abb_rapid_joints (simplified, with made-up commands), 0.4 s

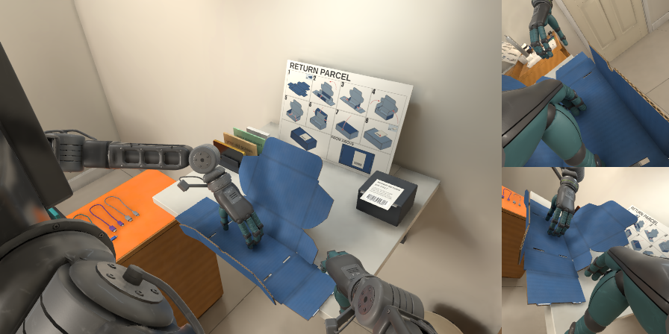R joints 34 79 -67 117 93 -17 -36, 443 -247 881, 18 18 -97, 58 77 25, 89, tips 15 -5 125, 21 99 126, 4 100 125, -12 99 121. L joints 44 36 -67 94 81 -58 -49, 461 53 837, 1 -1 -100, 3 100 -1, 82, tips 15 1 125, 21 -96 126, 4 -95 125, -13 -96 122. Torso joints 393. Base. Camera 30 -448 1525, 58 57 -58, 66 -74 -8
T_ROB_R: MoveAbsJ [34.4,78.6,-67.5,116.5,93.3,-17.1,-35.7], v10, fine, tool0;
T_ROB_R: g_MoveTo 89.1;
T_ROB_R: Set_thumb [15.3,-4.9,124.6];
T_ROB_R: Set_index [20.8,98.5,125.5];
T_ROB_R: Set_middle [4.1,99.9,125.1];
T_ROB_R: Set_ring [-12.4,99.3,121.5];
T_ROB_L: MoveAbsJ [44.1,36.3,-67.0,94.3,81.5,-58.0,-49.3], v10, fine, tool0;
T_ROB_L: g_MoveTo 81.6;
T_ROB_L: Set_thumb [15.2,1.5,124.8];
T_ROB_L: Set_index [20.5,-95.5,125.5];
T_ROB_L: Set_middle [4.0,-94.7,125.3];
T_ROB_L: Set_ring [-12.5,-95.7,121.9];
Set_torso [392.7];
Set_base [0.0,0.0,0.0];

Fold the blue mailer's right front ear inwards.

T_ROB_R: MoveAbsJ [38.1,78.9,-70.2,127.2,55.2,-30.9,10.5], v150, fine, tool0;
T_ROB_R: g_MoveTo 79.3;
T_ROB_R: Set_thumb [15.3,1.7,124.4];
T_ROB_R: Set_index [20.8,94.7,125.7];
T_ROB_R: Set_middle [4.1,95.4,125.1];
T_ROB_R: Set_ring [-12.4,93.7,121.5];
T_ROB_L: MoveAbsJ [43.5,35.4,-68.1,92.3,80.2,-57.6,-49.5], v30, fine, tool0;
T_ROB_L: g_MoveTo 88.2;
T_ROB_L: Set_thumb [8.2,0.5,124.5];
T_ROB_L: Set_index [20.5,-95.6,125.5];
T_ROB_L: Set_middle [-1.0,-109.8,125.3];
T_ROB_L: Set_ring [-12.5,-95.9,121.9];
Set_torso [391.6];
